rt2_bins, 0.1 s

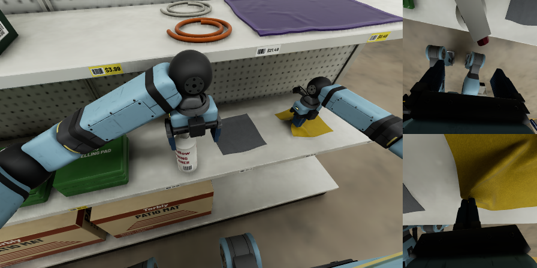R 580 -551 653, -1 7 -100, 6 -100 -7, 2. L 427 -70 870, 0 0 -100, 0 -100 0, 94. Camera 143 -19 1218, 63 -16 -76, -24 -97 0

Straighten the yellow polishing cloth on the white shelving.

0 127 131 120 124 127 128 251 128 128 128 128 128 128 0
